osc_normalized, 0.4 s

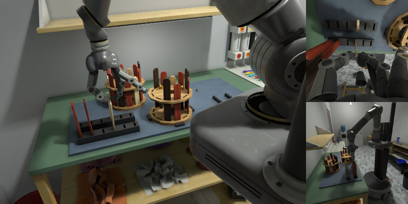R 564 181 180, -1 -3 -100, -27 -96 3, 19, tips 0 -23 175, 30 119 162, 0 19 178, -30 125 157. Base. Camera -137 426 521, 76 -46 -46, -55 -84 -6

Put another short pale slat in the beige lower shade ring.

[0.002, 0.000, -0.089, 0.000, 0.000, 0.000, 0.91, 0.000, 0.031, 0.002, 0.000, 0.000, 0.000, 0.000, -0.039, 0.001, 0.000, 0.000, 0.000, 0.000, 0.000, 0.000]
